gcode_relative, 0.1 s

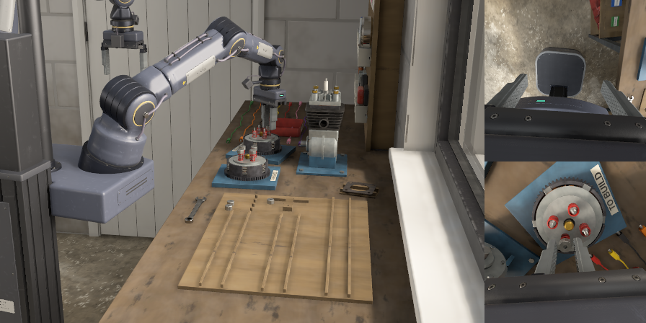R 630 -392 99, 0 0 -100, 53 85 0, 25. L 377 -20 291, 0 0 -100, 0 -100 0, 110. Base. Camera -1390 -1011 668, 90 31 -31, 33 -94 0

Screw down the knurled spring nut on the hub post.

T1 G91 G1 X0.0 Y0.0 Z0.0 A0.0 B0.0 C0.0 S0.0
